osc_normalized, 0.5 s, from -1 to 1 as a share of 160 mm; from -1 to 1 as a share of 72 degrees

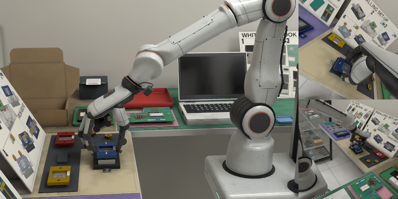R 528 52 48, 0 0 -100, 100 1 0, 53, tips 21 28 176, 34 102 178, 9 102 178, -14 61 79, -31 60 72. Base. Camera 550 1448 648, -10 -95 -31, -99 11 1

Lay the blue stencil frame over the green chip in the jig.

[0.000, 0.001, -0.036, 0.000, 0.000, 0.000, 0.44, -0.001, -0.059, 0.018, 0.003, 0.028, 0.008, 0.004, 0.031, 0.007, 0.000, 0.000, 0.000, 0.000, 0.000, 0.000, 0.000, 0.000, 0.000]
